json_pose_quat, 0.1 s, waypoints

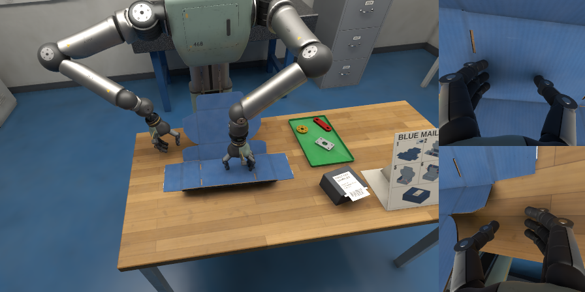R 232 -237 55, 3 29 -96, -10 -95 -30, 45, tips 0 -32 145, 23 31 146, 0 30 147, -23 30 147. L 387 50 20, 1 1 -100, -4 -100 -1, 80, tips 0 49 145, 23 -48 146, 0 -48 146, -23 -48 147. Base. Camera 1056 -104 869, -69 8 -72, 16 99 -4
{"right": {"position": [0.232, -0.237, 0.055], "rotation": [0.149, -0.987, 0.054, -0.009], "gripper": 0.045, "thumb": [0.000, -0.032, 0.145], "index": [0.023, 0.031, 0.146], "middle": [0.000, 0.030, 0.147], "ring": [-0.023, 0.030, 0.147]}, "left": {"position": [0.387, 0.050, 0.020], "rotation": [0.006, -1.000, 0.022, -0.003], "gripper": 0.080, "thumb": [0.000, 0.049, 0.145], "index": [0.023, -0.048, 0.146], "middle": [0.000, -0.048, 0.146], "ring": [-0.023, -0.048, 0.147]}, "base": [0.000, 0.000, 0.000]}

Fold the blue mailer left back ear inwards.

{"right": {"position": [0.239, -0.208, 0.038], "rotation": [0.145, -0.988, 0.051, -0.010], "gripper": 0.044, "thumb": [0.000, -0.031, 0.145], "index": [0.023, 0.030, 0.146]}, "left": {"position": [0.386, 0.049, 0.007], "rotation": [0.018, -1.000, 0.021, -0.004], "gripper": 0.091, "thumb": [0.000, 0.059, 0.145], "index": [0.023, -0.049, 0.146], "ring": [-0.023, -0.049, 0.147]}, "base": [0.001, 0.000, 0.000]}
